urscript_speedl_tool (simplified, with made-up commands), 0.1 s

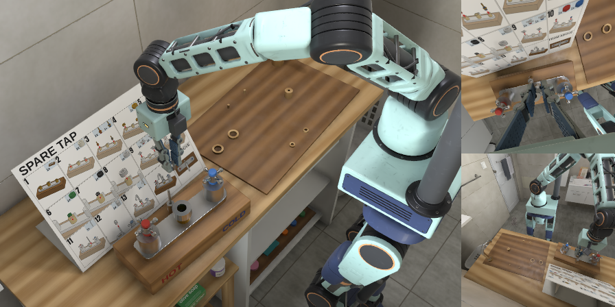R -141 912 751, 0 100 0, 70 0 71, 15. Base. Camera 1126, -1 76 65, 100 1 0

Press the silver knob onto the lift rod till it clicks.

speedl(in_tool([-0.047, -0.102, 0.033, 0.00, 0.00, 0.00]), a=5)
rq_move(242)
set_base([0.000, 0.000, 0.00])
